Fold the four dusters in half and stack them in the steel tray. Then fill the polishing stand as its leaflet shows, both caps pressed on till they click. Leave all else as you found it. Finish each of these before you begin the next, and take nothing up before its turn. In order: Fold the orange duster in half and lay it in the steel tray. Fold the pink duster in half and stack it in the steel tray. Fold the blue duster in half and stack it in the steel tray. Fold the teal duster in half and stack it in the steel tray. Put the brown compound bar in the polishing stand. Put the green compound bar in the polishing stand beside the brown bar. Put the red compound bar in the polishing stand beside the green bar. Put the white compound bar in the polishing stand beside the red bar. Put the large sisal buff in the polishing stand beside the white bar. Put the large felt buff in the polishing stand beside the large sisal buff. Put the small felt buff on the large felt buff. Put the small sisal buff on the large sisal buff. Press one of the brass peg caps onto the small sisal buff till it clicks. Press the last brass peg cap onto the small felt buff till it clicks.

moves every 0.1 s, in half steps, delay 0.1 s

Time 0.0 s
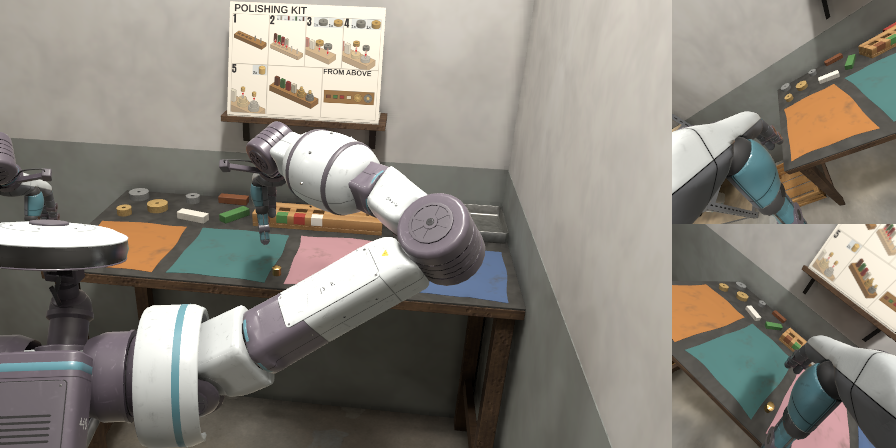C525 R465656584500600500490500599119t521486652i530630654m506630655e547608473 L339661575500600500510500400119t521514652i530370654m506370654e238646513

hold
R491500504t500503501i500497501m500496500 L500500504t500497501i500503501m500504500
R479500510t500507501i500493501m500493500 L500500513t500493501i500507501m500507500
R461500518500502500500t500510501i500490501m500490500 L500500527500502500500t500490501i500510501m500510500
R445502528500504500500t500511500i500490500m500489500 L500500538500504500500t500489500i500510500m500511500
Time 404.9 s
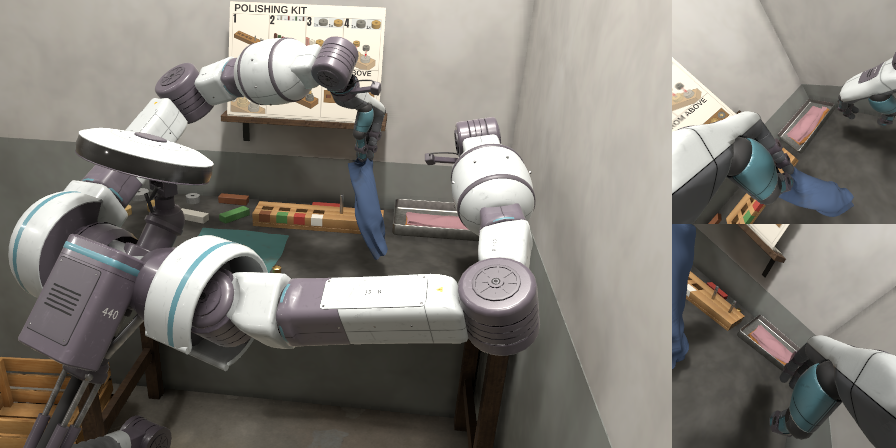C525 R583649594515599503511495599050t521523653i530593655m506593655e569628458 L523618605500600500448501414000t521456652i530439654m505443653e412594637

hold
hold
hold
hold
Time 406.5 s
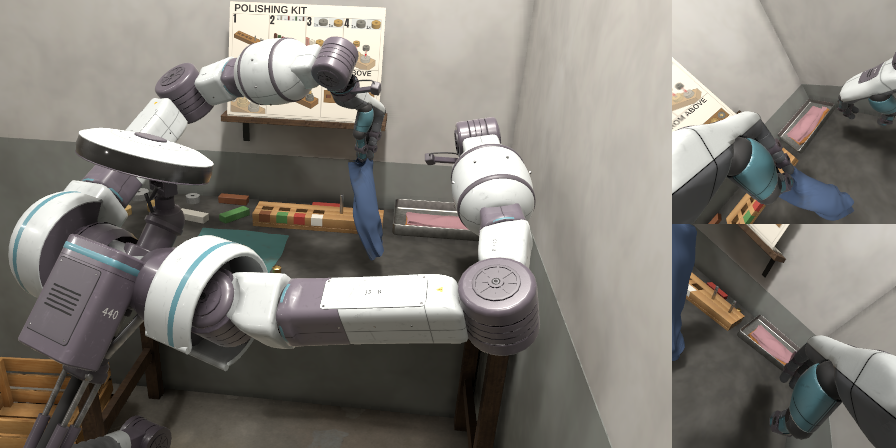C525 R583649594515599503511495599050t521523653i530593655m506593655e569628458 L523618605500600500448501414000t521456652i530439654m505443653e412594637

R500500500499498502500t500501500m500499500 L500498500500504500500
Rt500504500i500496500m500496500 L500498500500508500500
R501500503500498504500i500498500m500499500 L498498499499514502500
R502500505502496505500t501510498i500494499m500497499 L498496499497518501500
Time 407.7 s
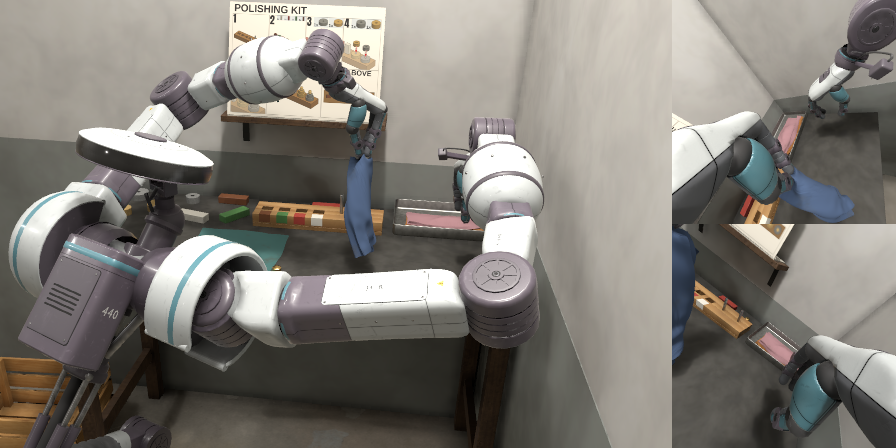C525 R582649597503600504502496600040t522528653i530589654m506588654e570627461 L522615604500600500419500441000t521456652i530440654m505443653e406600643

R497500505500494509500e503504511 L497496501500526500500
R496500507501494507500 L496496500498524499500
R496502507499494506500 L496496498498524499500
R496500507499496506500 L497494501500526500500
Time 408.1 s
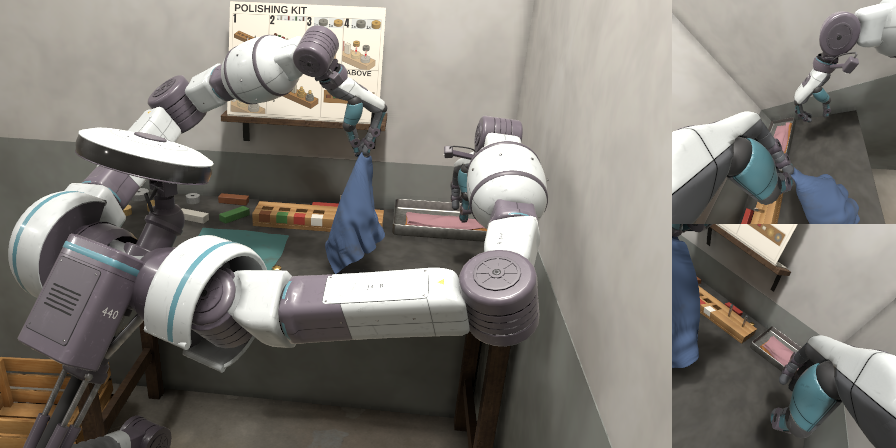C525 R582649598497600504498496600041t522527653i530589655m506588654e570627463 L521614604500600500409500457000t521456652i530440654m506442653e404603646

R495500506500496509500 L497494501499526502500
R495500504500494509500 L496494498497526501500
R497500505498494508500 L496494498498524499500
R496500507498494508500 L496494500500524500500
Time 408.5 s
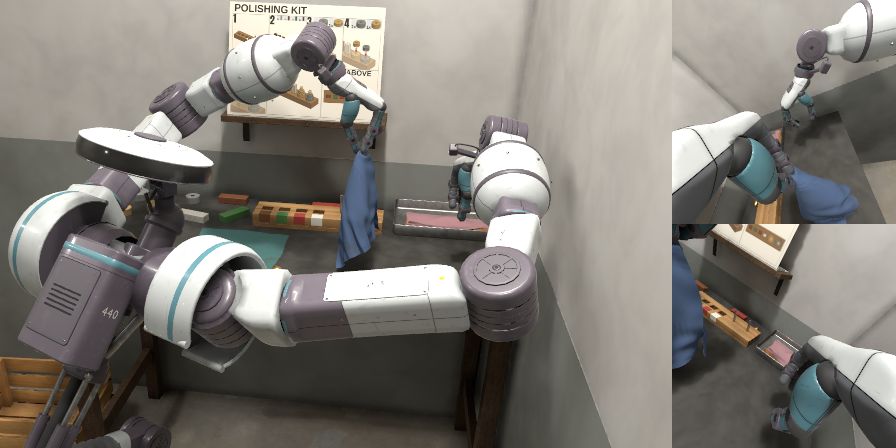C525 R580649599491600503494497600041t522527653i530589655m506588654e571627465 L520613604500600500403500476000t521456652i530440654m506442653e404607648

R493500510497494510500 L496494500500526500500
R494500508497494510500 L496496500500526500500e502514505
R493500510497492510500 L496494500500524500500
R494500508497492510500 L494492499498526499500
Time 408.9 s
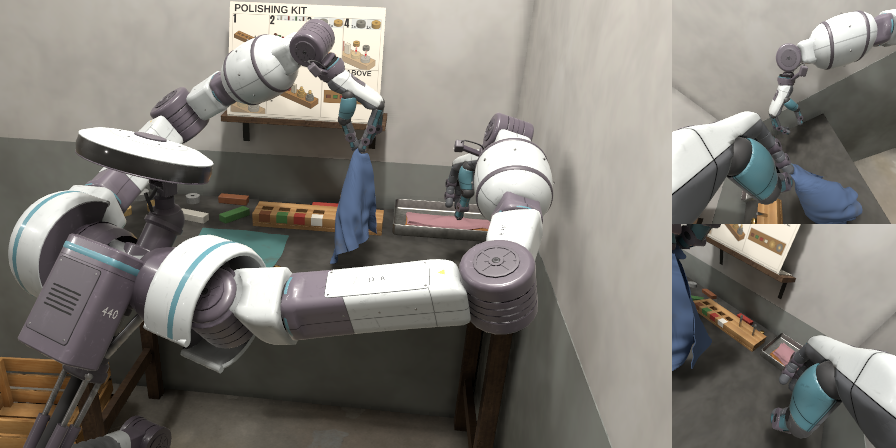C525 R579649601484599500490498599041t522527653i530589655m506588654e571626468 L519612604500600500400500495000t521456652i530440654m506442653e404611649

R489500508497494510500 L496494500497526501500
R490502511497494510500 L496494500499524502500
R490502511497494510500 L495494497500524500500
R489500508497494510500 L494494499500526500500
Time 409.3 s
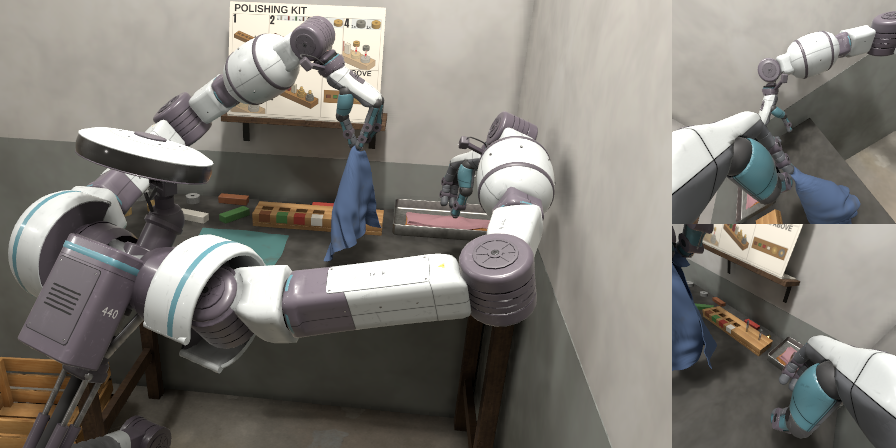C525 R576649603477597497485499599041t522527653i530589655m506588654e571625472 L518610604500600500401500514000t521455652i530440654m506442653e405615650

R486498509498494508500 L494494499499526502500
R486500509498494508500 L496494500499526502500e507508499
R486502509497494510500 L495492497500526500500
R486502509496494512500 L494492499500524500500
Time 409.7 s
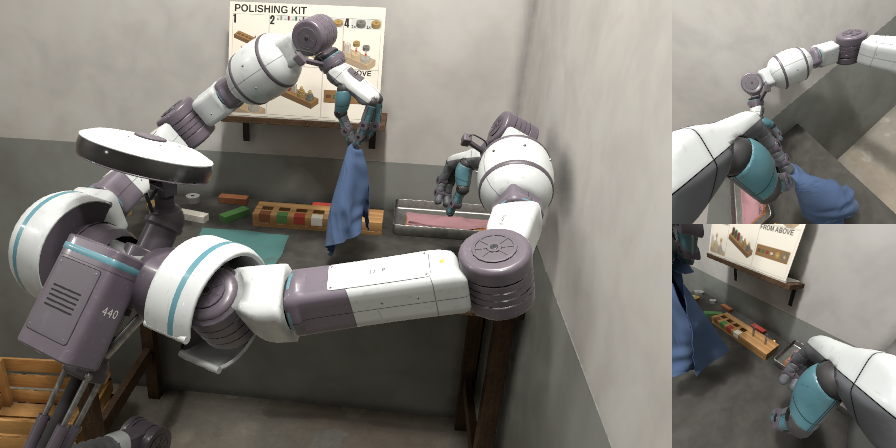C525 R573649605471595495480499598041t522527653i530589655m506588654e572624476 L517609604500600500406500533000t521455652i530440654m506442653e407618650

R486500511497492510500 L494492499500524500500
R484500510497492510500 L496494500500526500500
R485500508497494510500 L494494499499526502500
R485502508497494510500 L496496500499524502500
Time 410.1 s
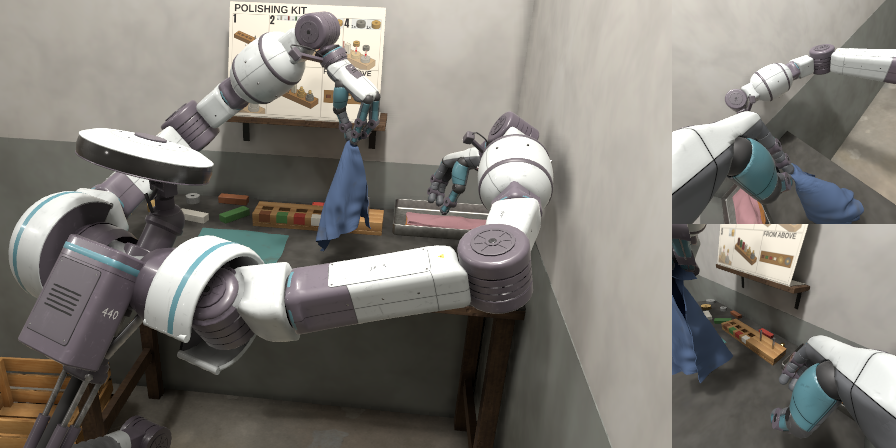C525 R570649607464593491475500597041t522527653i530589655m506588654e572624481 L516607604500600500413500550000t521455652i530440654m506442653e410620650

R484500510497494510500 L495494497500524500500
R484500510497494510500 L495494497500526500500
R485500508497494510500 L496494500500526500500
R485502508497494510500 L496494500499526502500e515500492
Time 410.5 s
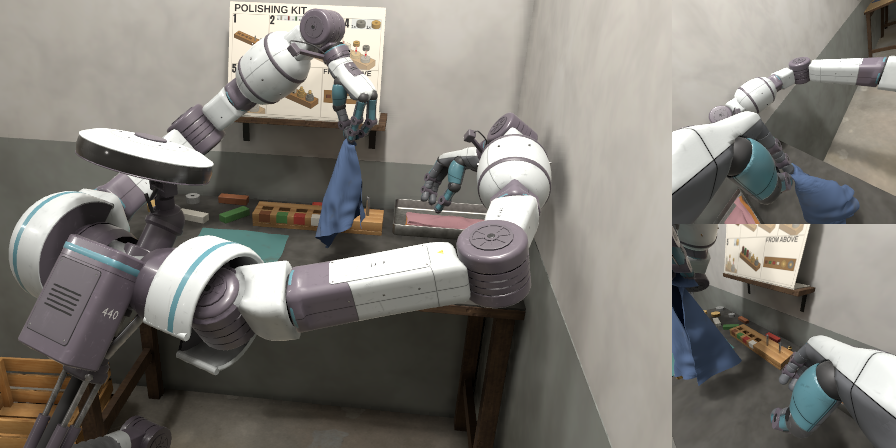C525 R566649608458590487471500596041t522527653i530589655m506588654e572624485 L514606603500600500425500566000t521455652i530440654m506442653e414622649

R483502507497494510500 L496496498499526502500e505482494
R483500507495494509500 L496494498500524500500e501478494
R483502507495494509500e498498513 L496494500500524500500e505484491
R482500509495496509500e501506516 L496492500500524500500e506480492
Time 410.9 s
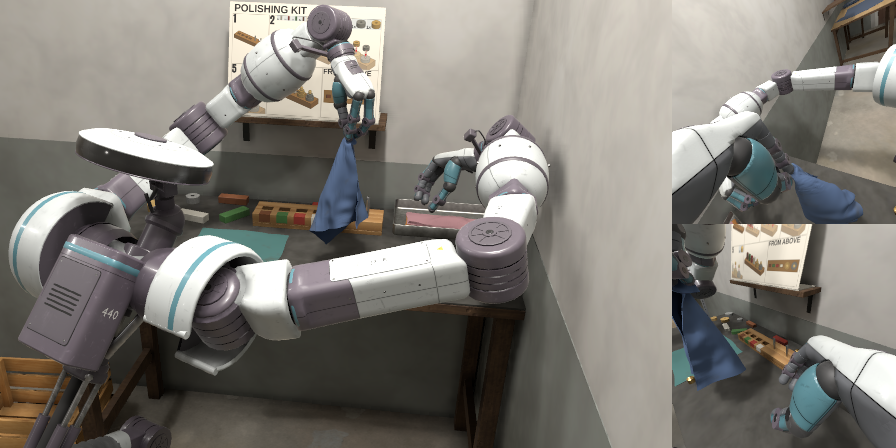C525 R562649610452586483466500594041t522527653i530589655m506588654e573624488 L514605603500600499438501579000t521455652i530440654m506442653e415620647

R481504506495496509500 L496496500499524502500e505480491
R480502508495496509500 L498494499500526500500
R478500507495496509500 L496496498500526500500e517492489
R480502508495496509500 L496498500500526500500e513482489
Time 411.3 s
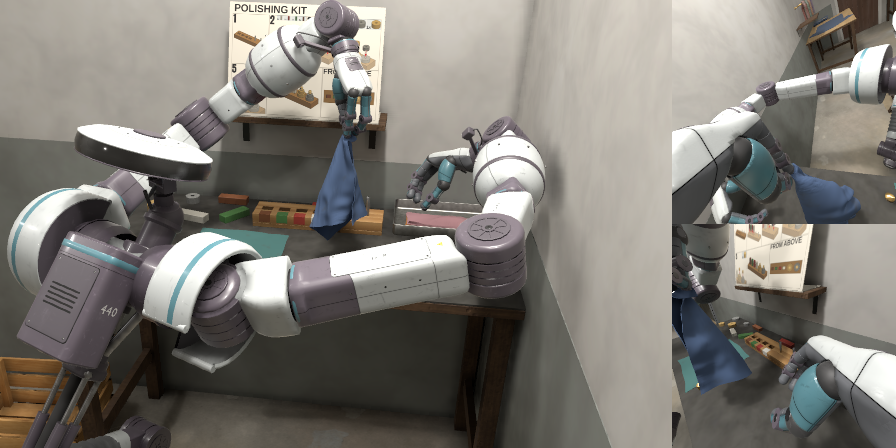C525 R558649611448582479463501593041t522527653i530589655m506588654e573624492 L513604603500600499455501589000t521455652i530440654m506442653e417616645

R482502509497496510500 L497496501502524501500e509474487
R478498507497494510500 L496492498500524500500e514482487
R477500506495494511500 L495494497499526502500e523492485
R476502508495496511500 L496494498500526500500
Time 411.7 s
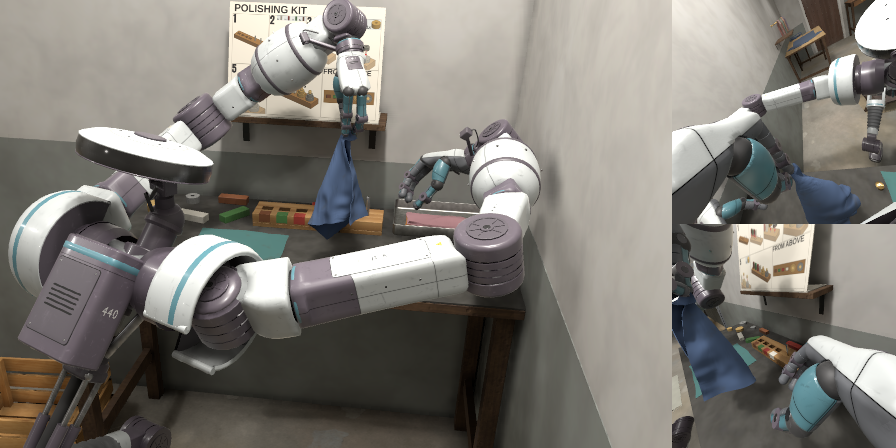C525 R553649613443578474460501592041t522527653i530589655m506588654e573626495 L512603603500600499472501596000t521455652i530440654m506442653e419613643

R478504507495496509500 L498496499500524500500
R477500506497496510500 L497496501502524501500e514486485
R474500507497496510500 L496496498502526501500e506470483
R474502507495496509500 L496494498500526500500
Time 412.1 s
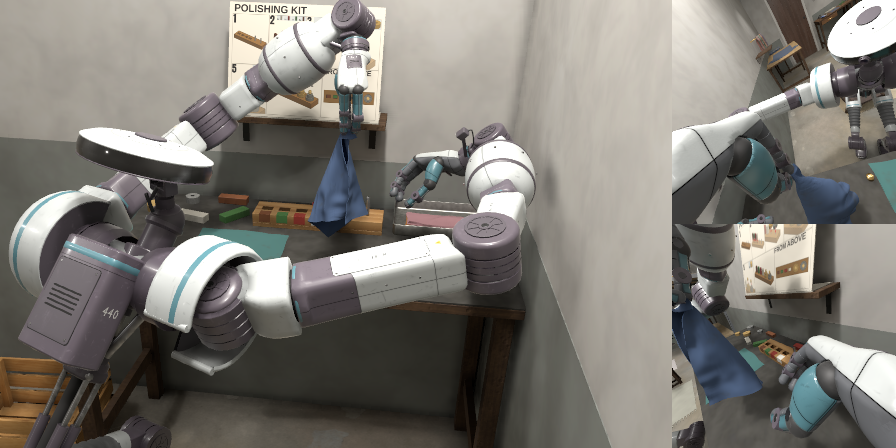C525 R548649614438573470457500590041t522527653i530589655m506588654e573627499 L511602603500600500491500600000t521455652i530440654m506442653e424612640

R474500507495494509500 L496496498500526500500
R476502508495496509500 L497498501499524502500e517490484
R478502507495496509500 L500498500501522503500e503468481
R480500503498496508500e503518513 L498496499502520501500e491456482
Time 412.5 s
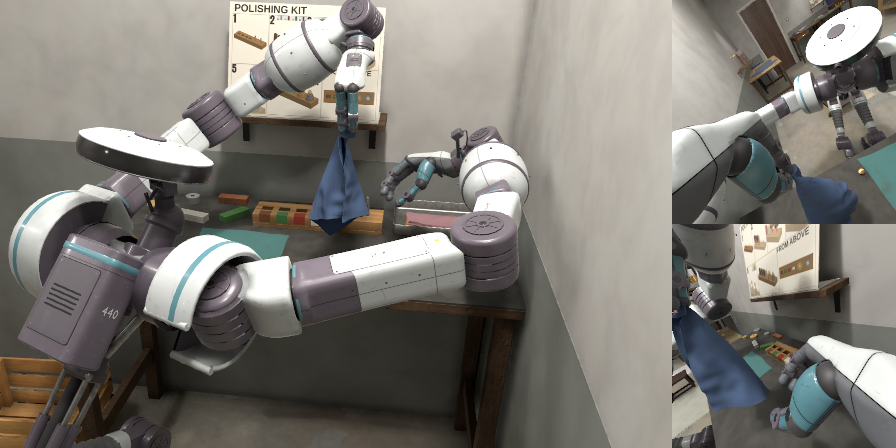C525 R542650616435567466454501589041t522527653i530589655m506588654e572627502 L511601603500600499510501600000t521455652i530440654m506442653e427609636

R484500501499498506500e503522508 L496494498500514500500e489458486
R488502501497498505500e502518505 L497496501500510500500e492470489
Re502510505 Le494486495
hold
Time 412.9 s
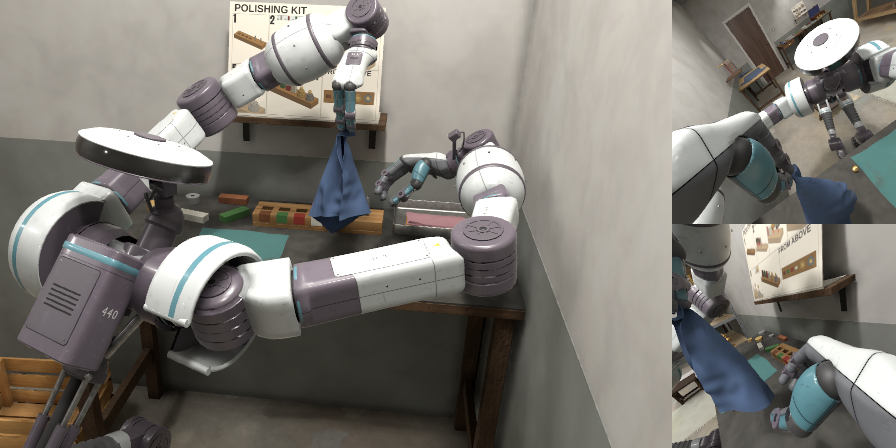C525 R539649616433564463452500588041t522527653i530589655m506588654e573631504 L510600602500600499520501598000t521455652i530440654m506442653e425601633

hold
hold
hold
hold
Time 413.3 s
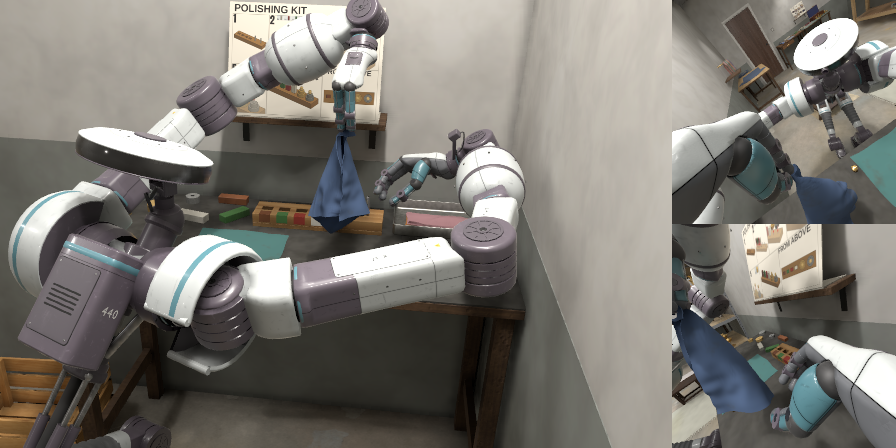C525 R539649616432564463452500588041t522527653i530589655m506588654e573631505 L510600602500600499520501598000t521455652i530440654m506442653e425600633

hold
hold
hold
hold
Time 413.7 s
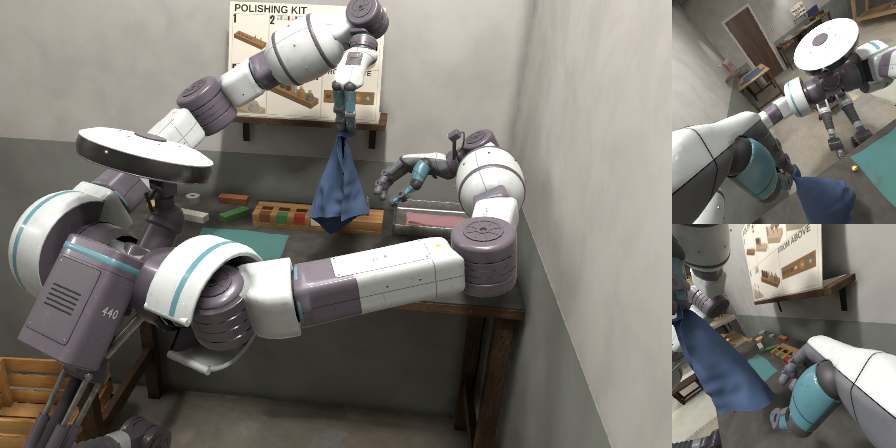C525 R539650616432564463452500588041t522527653i530589655m506588654e573631504 L510601603500600499520501598000t521455652i530440654m506442653e425600633

hold
hold
R500500500500502500500t500501500i500499500m500499500 L500500500500498500500
R501500498t500502500i500498500 L500500500500494500500
R502498496500504500500t500509499i500494499m500497499 L500500500500488500500
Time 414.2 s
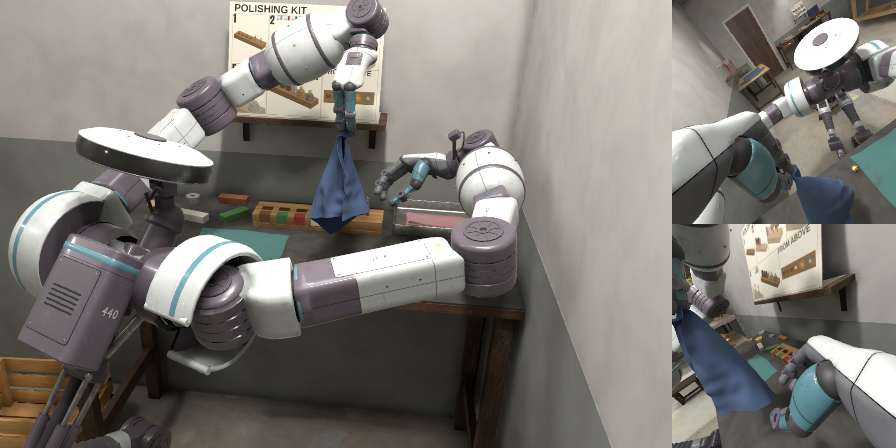C525 R539650616432564463452500588041t522527653i530589655m506588654e573631504 L510601602500600499519501598000t521455652i530440654m506442653e425600633

R503498495500506500500t500501500i500499500m499500500 L500500500500484500500
R504498493500506500500t500507499i500495499m500497499 L500500500501480498500
R505498494499506502500t500497501i500502501m500501501 L500500500501478498500e476492512
R505498494499508502500 L498500499500478500500
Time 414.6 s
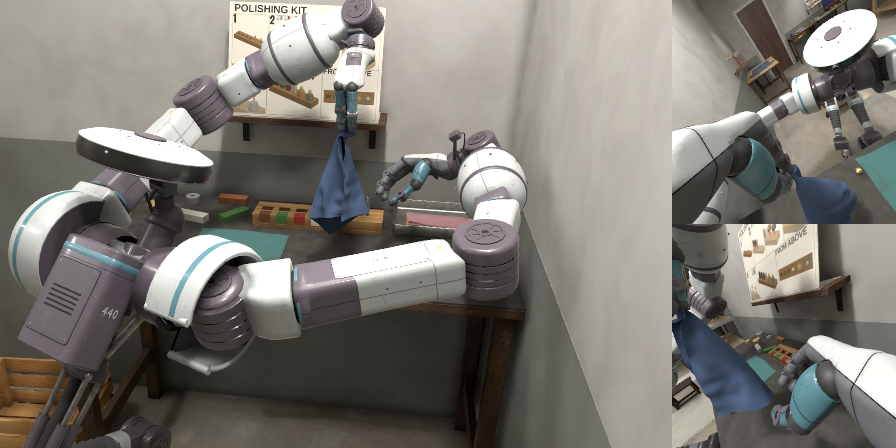C525 R539649615431564466456500590033t522532653i530585654m506586654e573631501 L510601602500600500508500600000t521455652i530440654m506442653e422600635

R504498493500508500500 L500500500498478499500
R504498493500508500500i500501500 L500500500498478499500
R504498493499508502500 L500498500500478500500
R504498493499506502500 L500500500501478498500
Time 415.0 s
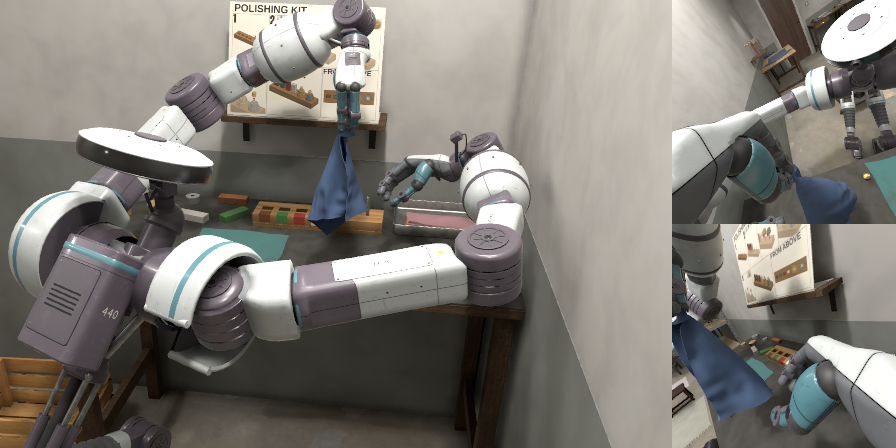C525 R540649614429563470461500592036t522530653i530587655m506587655e574632497 L510601602500600500491500600000t521455652i530440654m506442653e416599638

R504498493501506503500t500499500 L500500500501478498500e483514516
R503498495500508500500 L498500499500478500500
R505498494500508500500 L502500501498478499500
R504498493499508502500 L500498500499478497500
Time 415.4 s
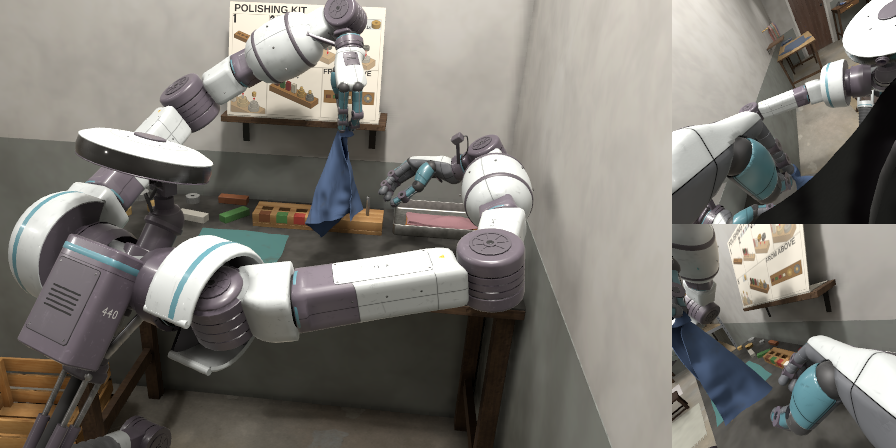C525 R541649613427562473466500594037t522529653i530587655m506587655e574632493 L510601602500600500475500597000t521455652i530440654m506442653e413601640

R501498494499508502500 L498500499501478498500
R501498494500508500500 L498500499500478500500e481504511
R504498493500508500500 L499500502500478500500e486516513
R503500495499508502500 L502502501500478500500
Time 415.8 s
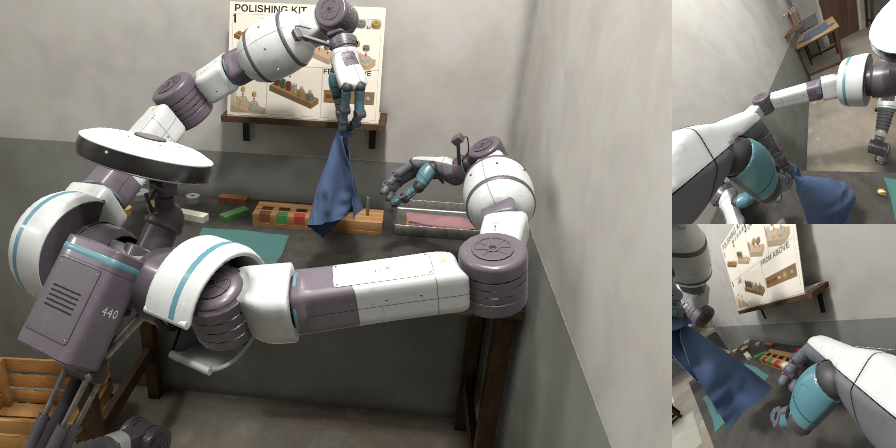C525 R541648611425562478471500596037t522529653i530587655m506587655e574632489 L510600602500600500459500591000t521455652i530440654m506442653e408600643

R503500495499506502500 L502500501498478499500
R501498494502506501500 L498498499500478500500e484508510
R501496494500508500500 L498498499501478498500e492516512
R501498494499508502500 L501502498501478498500
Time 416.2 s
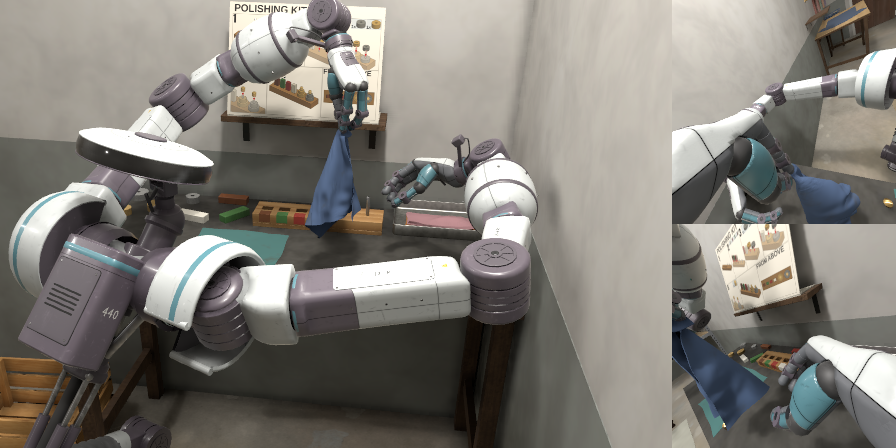C525 R542648610423561482477500597037t522529653i530587655m506587655e574633485 L510600602500600500444500583000t521455652i530440654m506442653e405602645

R501500494499508502500 L500502500500478500500e488512510
R501500494499506502500 L499500502500478500500e497518510
R500498496499506502500 L499500502498478499500
R500498496501508503500 L500500500501478498500
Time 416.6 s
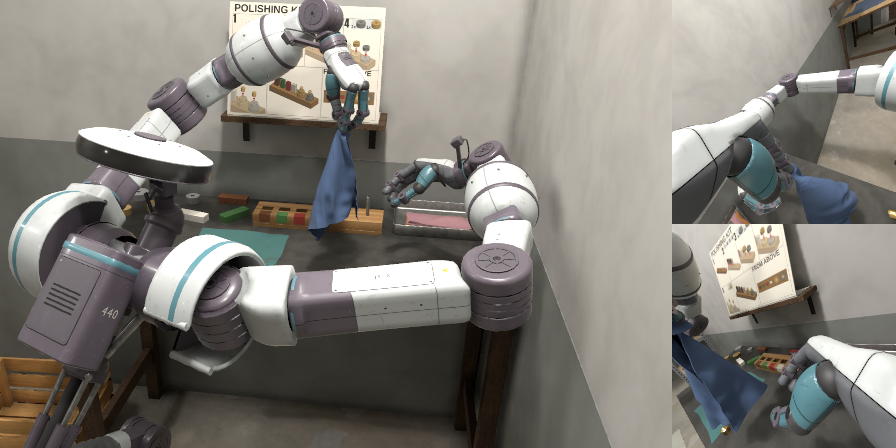C525 R542647609422560486482500598037t522529653i530587655m506587655e574633481 L510601602500600500431500572000t521455652i530440654m506442653e403605647

R499496493502508501500 L500498500501478498500
R499496493500508500500 L499498497500478500500
R498498495499508502500 L498500499500478500500
R498500495499506502500 L499502502500478500500e489500503
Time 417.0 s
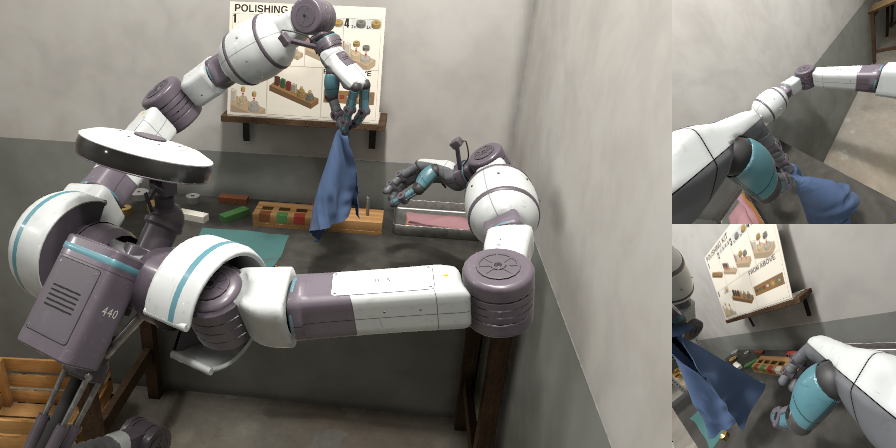C525 R542647608420560490488500599037t522529653i530587655m506587655e574634477 L510600602500600500420500560000t521455652i530440654m506442653e399604648

R500498496501506503500 L502500501500478500500e495508504
R501498494501508503500 L503500499500478500500
R501498494499508502500 L501498498501478498500e487498503
R498496495499508502500 L498500499501478498500e495506504
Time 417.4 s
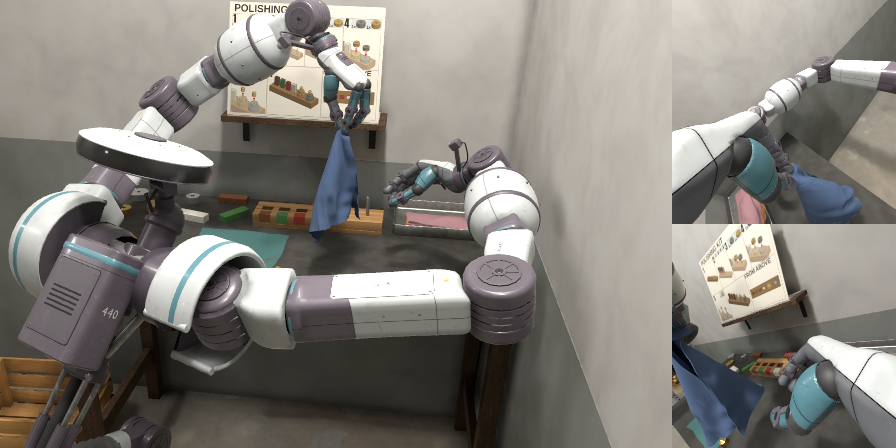C525 R542646607419558494493500600037t522529653i530587655m506587655e574635474 L510601602500600500411500546000t521455652i530440654m506442653e397604648

R498498495502508501500 L497500501500478500500e500510504
R500500496502508501500 L501502503500478500500
R498500495499506502500 L501500498500478500500
R498498495499506502500 L499498497500478500500
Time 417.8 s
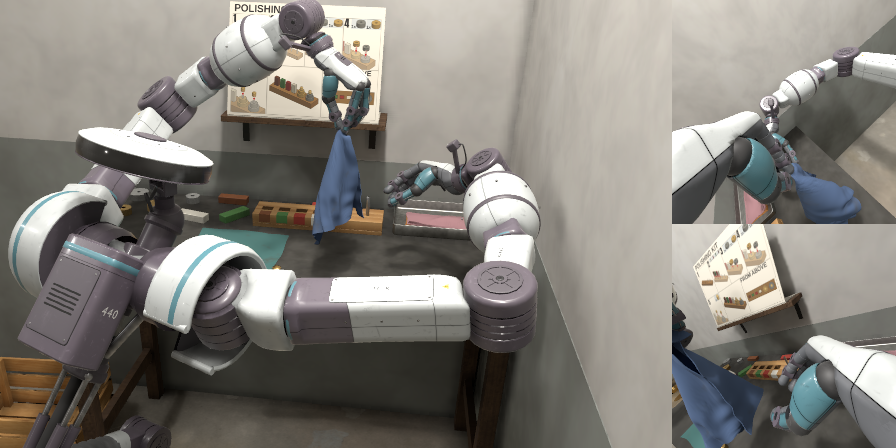C525 R541646606418557500499499600037t522529653i530587655m506587655e573636470 L510601603500600500405500530000t521455652i530440654m506442653e396604649

R498496495499508502500 L498498499500478500500e500500500
R498498495499508502500 L499500502500478500500e510512503
R498500495501506503500 L501502503500478500500
R498500495501506503500 L502502501501478498500
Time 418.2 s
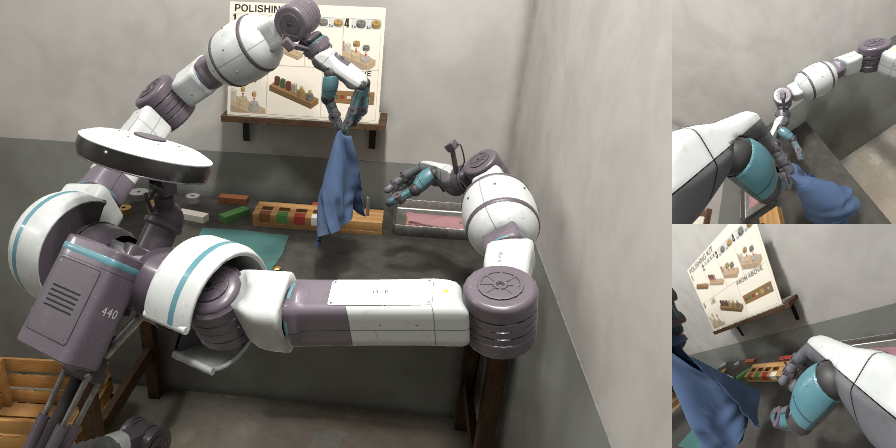C525 R541645605417556504504500600037t522529653i530587655m506587655e573636466 L510600602500600500401500514000t521455652i530440654m506442653e396604649

R496498494499508502500 L499500497503478499500e504496497
R496498494500508500500 L498498499502480501500e512506499
R499498497500506500500 L500500500500482500500e512506499
R498500499499504502500 L502502501500486500500
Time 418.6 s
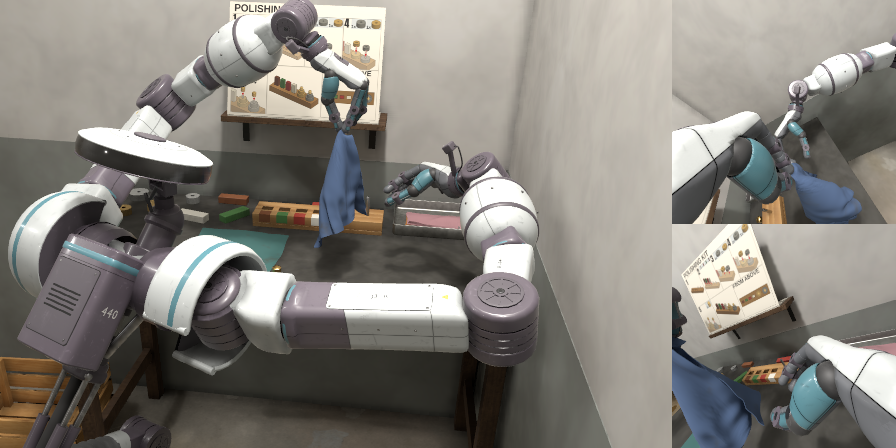C525 R540645604417555508510500600037t522529653i530587655m506587655e572637463 L510600602501600501400501498000t521455652i530440654m506442653e396603648

R498498499 L500500500500492500500
hold
hold
hold
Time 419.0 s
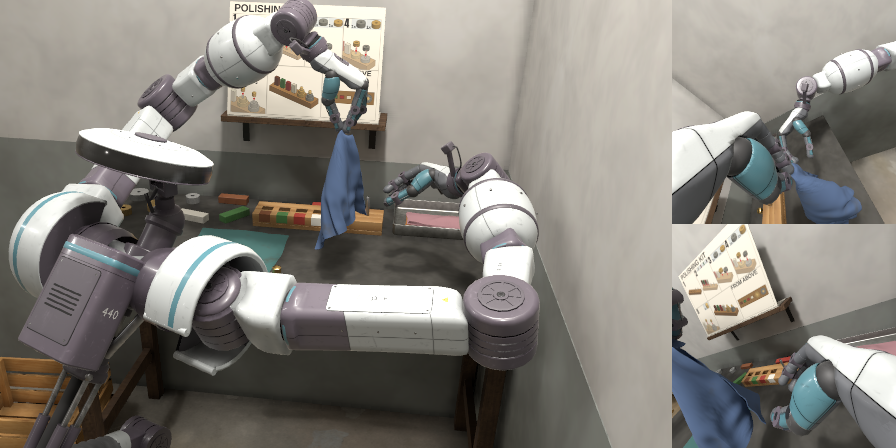C525 R540645604417555509511500599037t522529653i530587655m506587655e572638462 L510601602500600500400500491000t521455652i530440654m506442653e397603648

hold
hold
hold
hold
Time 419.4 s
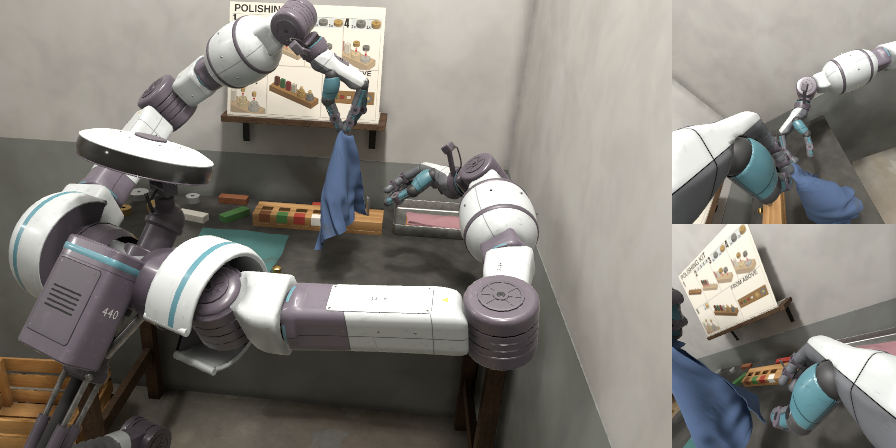C525 R540645604417555509511500599037t522529653i530587655m506587655e572638462 L510601602500600500400500491000t521455652i530440654m506442653e397603648

hold
hold
hold
hold
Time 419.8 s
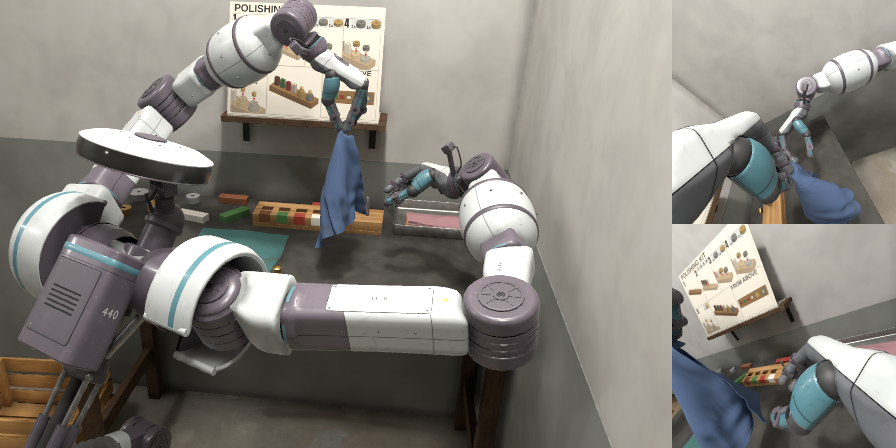C525 R540645604417555509511500599037t522529653i530587655m506587655e572638462 L510601602500600501400500491000t521455652i530440654m506442653e397603648

hold
hold
hold
hold
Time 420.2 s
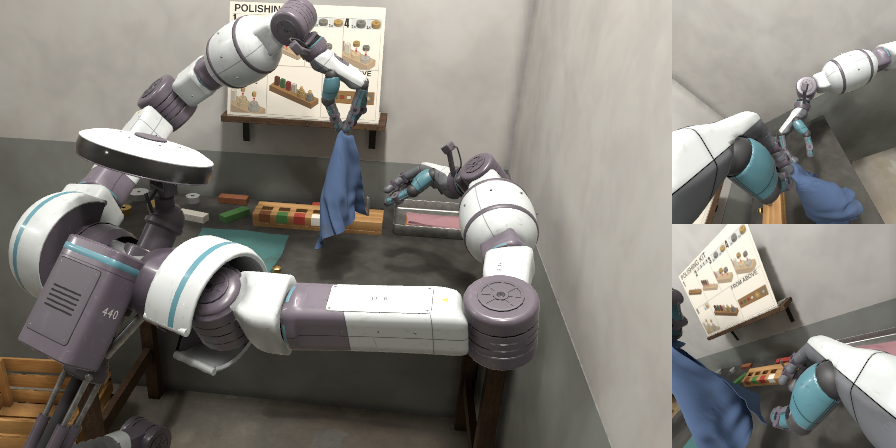C525 R540645604417555509511500599037t522529653i530587655m506587655e572638462 L510601602500600501400500491000t521455652i530440654m506442653e397603648

hold
hold
hold
hold
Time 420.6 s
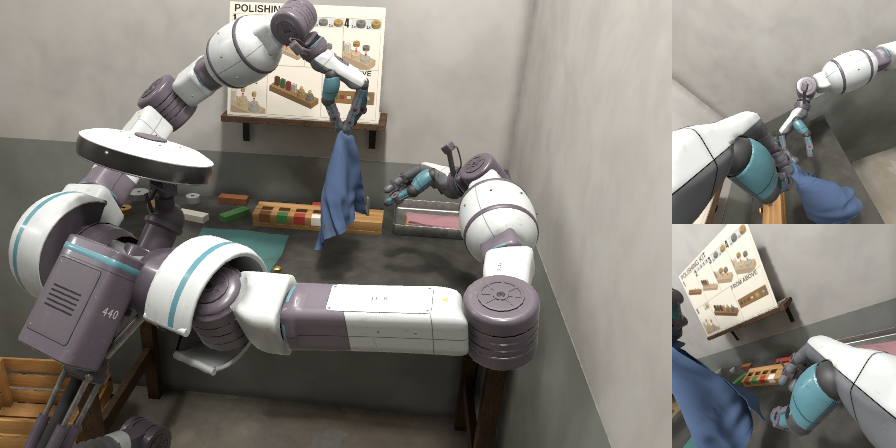C525 R540645604417555509511500599037t522529653i530587655m506587655e572638462 L510601602500600501400500491000t521455652i530440654m506442653e397603648

hold
hold
hold
hold
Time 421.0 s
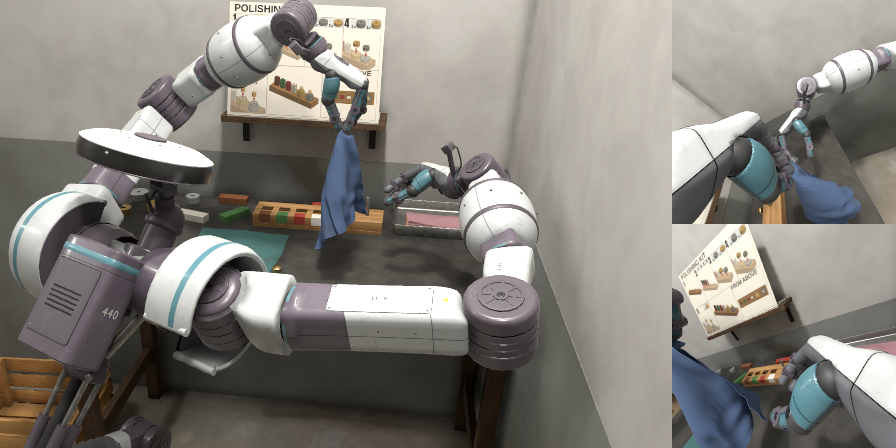C525 R540645604417555509511500599037t522529653i530587655m506587655e572638462 L510601602500600501400500491000t521455652i530440654m506442653e397603648

hold
hold
hold
hold
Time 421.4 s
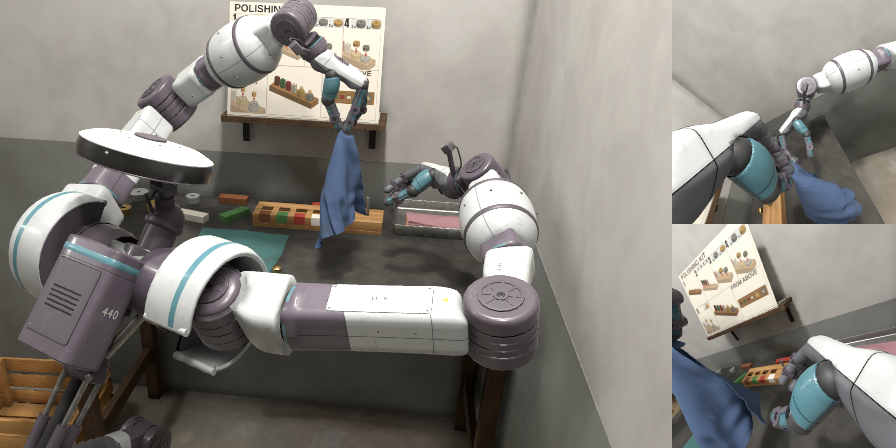C525 R540645604417555509511500599037t522529653i530587655m506587655e572638462 L510601602500600501400500491000t521455652i530440654m506442653e397603648

hold
R497500496502504501500
R495500493502506501500
R490500488500508500500
R485500486500510500500
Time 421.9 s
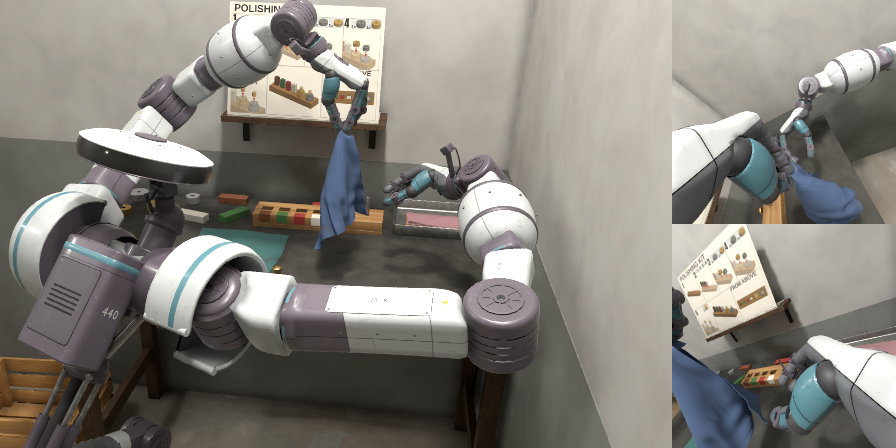C525 R540645603417554512514500599037t522529653i530587655m506587655e571639460 L510601602500600500400500491000t521455652i530440654m506442653e397603648

R482502482500512500500 L500500500500498500500
R482502482501514503500
R480500485501514503500
R479502489500514500500
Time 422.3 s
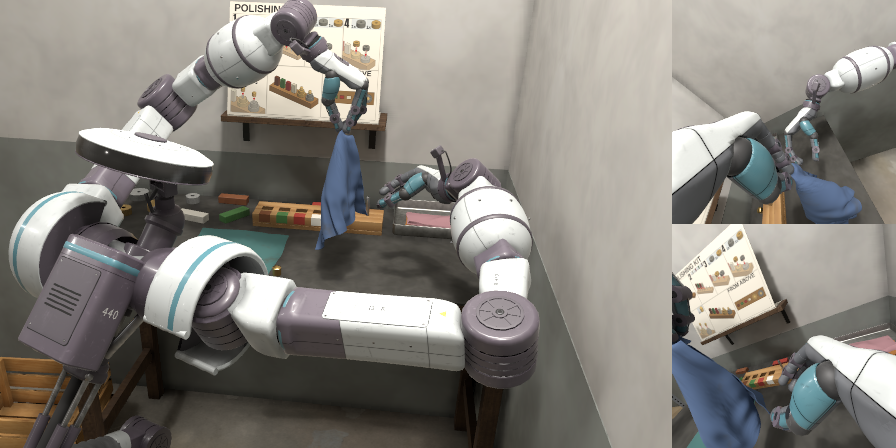C525 R536645600418554519522500597037t522529653i530587655m506587655e570641453 L510601602500600500400500490000t521455652i530440654m506442653e397603648

R479500494500514500500
R479500496500512500500
R479502501500508500500
R479504502
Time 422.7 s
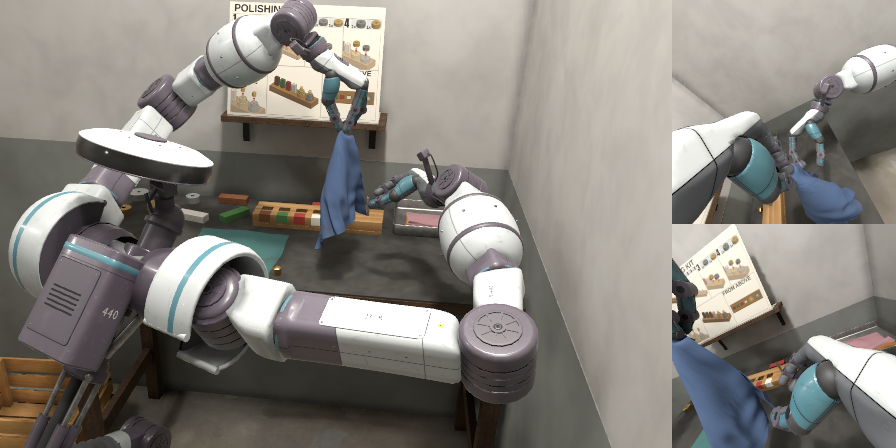C525 R532645599420553527532500595037t522529653i530587655m506587655e568643448 L510601602500600500400500490000t521455652i530440654m506442653e397603648

R479506502499504502500
R479506502
R480506503502504501500
R483506507
